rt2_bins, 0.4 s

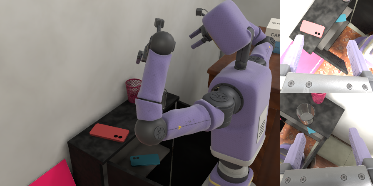R 335 -228 1126, 71 30 -64, 55 -80 24, 68. L 274 190 1194, 54 -51 -67, -81 -52 -26, 68. Camera -188 870 1584, 51 -69 -52, -80 -59 -1

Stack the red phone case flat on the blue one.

0 127 130 128 129 120 137 19 135 128 119 124 134 137 61
